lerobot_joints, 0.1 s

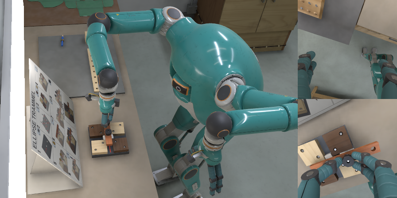R joints 123 37 -80 89 100 -88 -155, 492 29 70, 0 -1 -100, -58 -82 0, 18, tips 0 -18 145, 12 17 146, -12 17 146. L joints 68 132 -30 106 -53 95 -78, 353 463 238, 0 0 -100, 0 -100 0, 126, tips 0 75 145, 12 -74 147, -12 -74 147. Torso joints 376. Base. Camera 929 986 1339, -37 -57 -73, -89 46 9
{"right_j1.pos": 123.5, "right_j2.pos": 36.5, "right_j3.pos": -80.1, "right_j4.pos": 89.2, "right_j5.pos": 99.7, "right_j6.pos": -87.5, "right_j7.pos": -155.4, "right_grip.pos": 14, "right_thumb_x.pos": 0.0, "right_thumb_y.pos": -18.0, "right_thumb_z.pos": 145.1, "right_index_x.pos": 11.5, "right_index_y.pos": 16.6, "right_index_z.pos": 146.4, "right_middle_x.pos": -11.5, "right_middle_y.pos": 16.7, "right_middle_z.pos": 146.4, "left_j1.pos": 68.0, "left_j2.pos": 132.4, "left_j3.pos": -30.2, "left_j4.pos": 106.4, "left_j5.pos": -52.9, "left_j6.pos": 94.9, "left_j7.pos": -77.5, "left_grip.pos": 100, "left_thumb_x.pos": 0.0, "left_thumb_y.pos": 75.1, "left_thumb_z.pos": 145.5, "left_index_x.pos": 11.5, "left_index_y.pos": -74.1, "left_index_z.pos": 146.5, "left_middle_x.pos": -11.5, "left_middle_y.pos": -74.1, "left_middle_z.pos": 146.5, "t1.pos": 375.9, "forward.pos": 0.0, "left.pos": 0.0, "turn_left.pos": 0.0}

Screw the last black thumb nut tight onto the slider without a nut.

{"right_j1.pos": 124.7, "right_j2.pos": 36.7, "right_j3.pos": -81.5, "right_j4.pos": 89.1, "right_j5.pos": 100.8, "right_j6.pos": -86.6, "right_j7.pos": -138.7, "right_grip.pos": 2, "right_thumb_x.pos": 0.0, "right_thumb_y.pos": -10.8, "right_thumb_z.pos": 142.5, "right_index_x.pos": 11.5, "right_index_y.pos": 12.5, "right_index_z.pos": 144.9, "right_middle_x.pos": -11.5, "right_middle_y.pos": 10.7, "right_middle_z.pos": 144.5, "left_j1.pos": 68.1, "left_j2.pos": 132.5, "left_j3.pos": -30.1, "left_j4.pos": 106.3, "left_j5.pos": -52.8, "left_j6.pos": 95.0, "left_j7.pos": -77.6, "left_grip.pos": 100, "left_thumb_x.pos": 0.0, "left_thumb_y.pos": 75.1, "left_thumb_z.pos": 145.5, "left_index_x.pos": 11.5, "left_index_y.pos": -74.1, "left_index_z.pos": 146.5, "left_middle_x.pos": -11.5, "left_middle_y.pos": -74.1, "left_middle_z.pos": 146.5, "t1.pos": 374.9, "forward.pos": -0.1, "left.pos": -0.1, "turn_left.pos": 0.0}
